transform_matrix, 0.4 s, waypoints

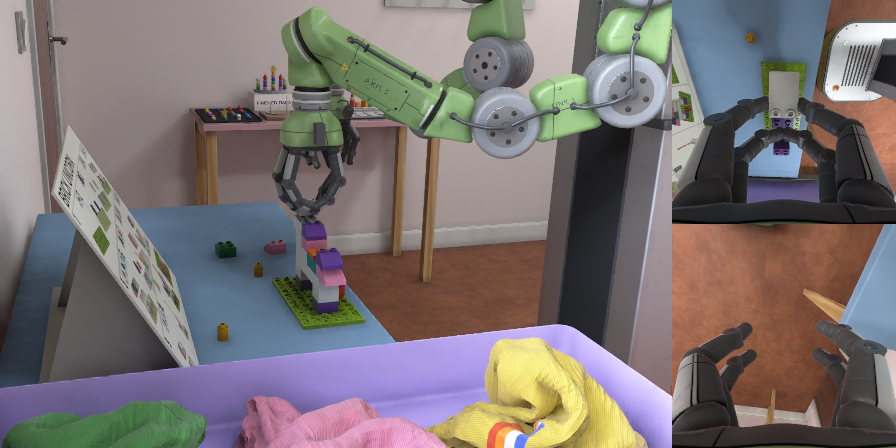R 261 -535 100, 0 0 -100, 99 17 0, 70, tips 18 -43 147, 18 44 147, -18 43 147, -18 -43 146. L 486 -8 149, 0 0 -100, -100 2 0, 25, tips 18 19 146, 18 -21 147, -18 -5 141, -18 5 141. Base. Camera 849 1069 460, -34 -90 -29, -94 35 3
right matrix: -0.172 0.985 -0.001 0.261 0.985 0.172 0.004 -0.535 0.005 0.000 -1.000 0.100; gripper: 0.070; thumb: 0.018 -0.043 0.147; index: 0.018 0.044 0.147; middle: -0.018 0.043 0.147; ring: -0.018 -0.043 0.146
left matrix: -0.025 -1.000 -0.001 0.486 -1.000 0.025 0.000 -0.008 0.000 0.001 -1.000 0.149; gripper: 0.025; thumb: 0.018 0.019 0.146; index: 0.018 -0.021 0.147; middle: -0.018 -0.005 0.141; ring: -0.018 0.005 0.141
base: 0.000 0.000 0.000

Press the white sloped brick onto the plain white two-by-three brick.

right matrix: -0.173 0.985 -0.001 0.261 0.985 0.173 0.004 -0.536 0.005 0.000 -1.000 0.100; index: 0.018 0.043 0.147
left matrix: -0.024 -1.000 0.000 0.486 -1.000 0.024 0.000 -0.008 0.000 0.000 -1.000 0.143; gripper: 0.010; thumb: 0.018 -0.013 0.130; index: 0.018 0.023 0.121; middle: -0.018 0.020 0.125; ring: -0.018 -0.020 0.125
base: 0.001 0.001 0.000
